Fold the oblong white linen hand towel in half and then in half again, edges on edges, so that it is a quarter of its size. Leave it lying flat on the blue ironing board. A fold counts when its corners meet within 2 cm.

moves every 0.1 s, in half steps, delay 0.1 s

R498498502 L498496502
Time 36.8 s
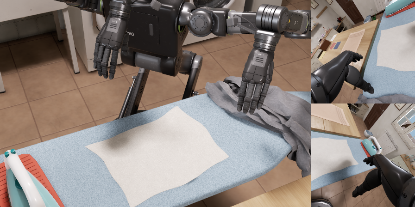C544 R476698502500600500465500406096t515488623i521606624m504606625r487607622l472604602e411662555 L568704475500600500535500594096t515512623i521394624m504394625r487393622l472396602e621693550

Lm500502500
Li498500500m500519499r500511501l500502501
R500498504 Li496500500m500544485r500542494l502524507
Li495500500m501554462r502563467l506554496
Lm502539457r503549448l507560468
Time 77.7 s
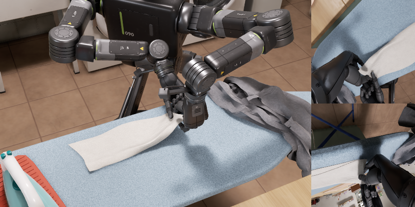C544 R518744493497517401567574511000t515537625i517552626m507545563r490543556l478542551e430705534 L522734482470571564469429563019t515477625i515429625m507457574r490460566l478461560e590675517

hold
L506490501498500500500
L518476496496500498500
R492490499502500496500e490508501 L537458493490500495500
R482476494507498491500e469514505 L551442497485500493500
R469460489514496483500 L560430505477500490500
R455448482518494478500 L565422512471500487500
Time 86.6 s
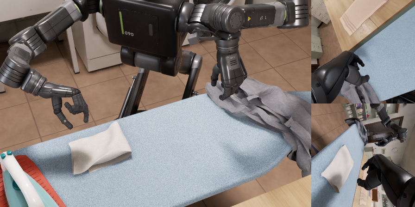C544 R451722463538575446590485541019t515523624i515571625m507543574r490540566l479539560e397714546 L549706483485594531459466584019t515477625i515429625m507457574r490460566l478461560e607673536

R592536478496500518500
R586544480499500516500
R566558486499500512500
R541570492499500508500
R518570498e510530499
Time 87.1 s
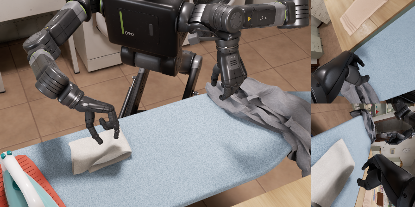C544 R471732457528579445591498542019t515523624i515571625m507543574r490540566l479539560e410714540 L549706483485594531459466584019t515477625i515429625m507457574r490460566l478461560e607673536

R508560501
R504546502
R502532504
R500516504
hold
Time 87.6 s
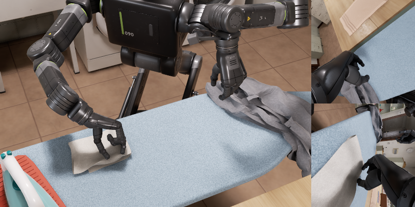C544 R474747457526579444591499542019t515523624i515571625m507543574r490540566l479539560e412721540 L549706483485594531459466584019t515477625i515429625m507457574r490460566l478461560e607673536

R502500502
R506498501
R508498501
R508498503
R508498503
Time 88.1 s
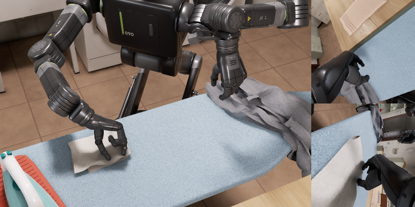C544 R475748457526579444591499542019t515523624i515570625m507543574r490540566l479539560e412721540 L549706483485594531459466584019t515477625i515429625m507457574r490460566l478461560e607673536

R508498503
hold
hold
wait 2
R496482504
R491466505
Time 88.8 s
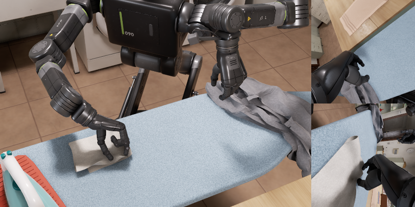C544 R477748457526579444591499542019t515523624i515570625m507543574r490540566l479539560e413721539 L549706483485594531459466584019t515477625i515429625m507457574r490460566l478461560e607673536

R481446510500500496500
R468438517501500494500
R450432522499500492500e459476514
R437434527499500490500
R427436530501500488500
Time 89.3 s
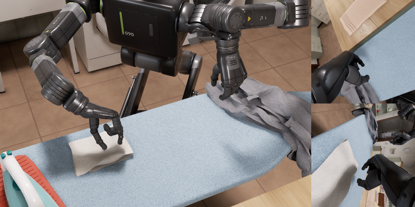C544 R471736459529578444591496542019t515523624i515570625m507543574r490540566l479539560e408717541 L549706483485594531459466584019t515477625i515429625m507457574r490460566l478461560e607673536

R425442533501500486500
R423448533501500486500
R427456532501500486500
R435464528501500488500e461496527
R450474524501500492500
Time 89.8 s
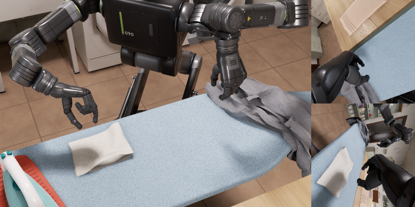C544 R455723466536575445590487541019t515523624i515570625m507543574r490540566l479539560e395716548 L549706483485594531459466584019t515477625i515429625m507457574r490460566l478461560e607673536

R469484513500500496500
R489492507500500498500
hold
hold
hold
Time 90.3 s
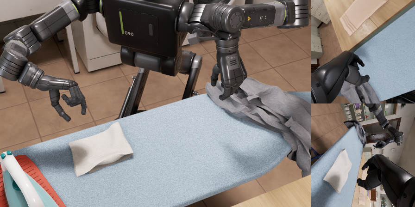C544 R447719469540573445589482541019t515523624i515570625m507543574r490540566l479539560e391716551 L549706483485594531459466584019t515477625i515429625m507457574r490460566l478461560e607673536

R498488518t500494500i500506500 Lt500505499i500495500
R497476536t500488500i500512500 Lt500511499i500489500
R497466552t500484500i500516500 Lt500516500i500485501
R497462558t500486500i500513500 Lt500514500i500487500
R497460558 Lt500509500i500492500
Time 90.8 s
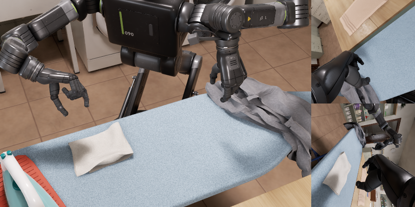C544 R446715475540573445590482541036t515512624i515582626m507543574r490540566l479539560e387716554 L549706483485594531459466584034t515487624i515418625m507457574r490460566l478461560e607673536

R497462556
R498466550e476490524
R498472540e480490520
R500482526
hold
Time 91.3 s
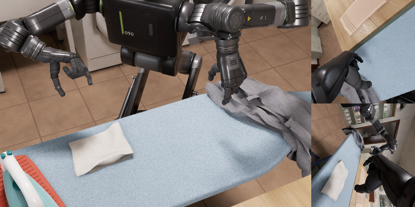C544 R446707487540573445590482541048t515503624i515589626m507543574r490540566l479539560e380714560 L549706483485594531459466584047t515496624i515411625m507457574r490460566l478461560e607673536

hold
hold
hold
hold
L498496504
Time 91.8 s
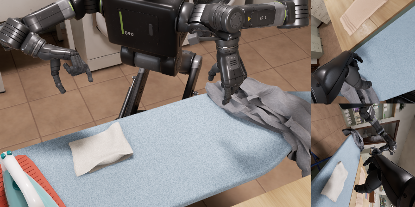C544 R446706488540573445589482541048t515503624i515589626m507543574r490540566l479539560e380714561 L549706483485594531459466584047t515496624i515411625m507457574r490460566l478461560e607673536

L498496504
hold
hold
hold
hold
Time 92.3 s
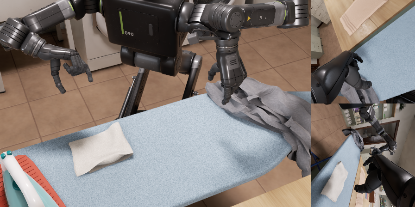C544 R446706488540573445589482541048t515503624i515589626m507543574r490540566l479539560e380714561 L549706483485594531459466584047t515496624i515411625m507457574r490460566l478461560e607673536

done
